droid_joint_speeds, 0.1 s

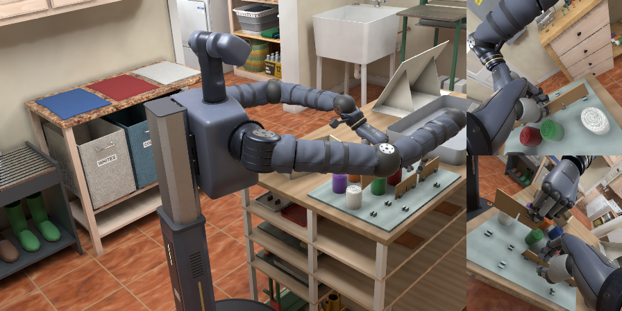R joints 79 35 -68 47 110 -96 -90, 618 -270 131, 0 0 -100, -22 98 0, 13, tips 15 33 124, 24 60 125, 6 60 125, -10 41 66, -21 39 60. L joints 84 4 -86 82 76 -48 11, 517 -199 152, 5 -13 -99, -35 93 -13, 0, tips 15 -41 125, 24 -54 126, 6 -55 125, -10 -40 61, -21 -39 55. Torso joints 673. Base. Camera -542 -1297 973, 39 80 -45, 87 -48 -9

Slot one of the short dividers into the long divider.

[0.03, -0.11, -0.01, 0.11, -0.01, 0.08, 0.21, 0.87, 0.000, 0.000, 0.000, 0.000, 0.000, 0.000, 0.000, 0.000, 0.000, 0.000, 0.000, 0.000, 0.000, 0.000, 0.000, 0.12, 0.68, -0.10, 0.91, -0.56, -0.25, 1.20, 1.00, 0.000, 0.000, 0.000, 0.000, 0.000, 0.000, -0.003, 0.010, -0.002, 0.001, 0.000, -0.011, -0.005, -0.001, -0.015, -0.027, 0.000, 0.000, 0.00]
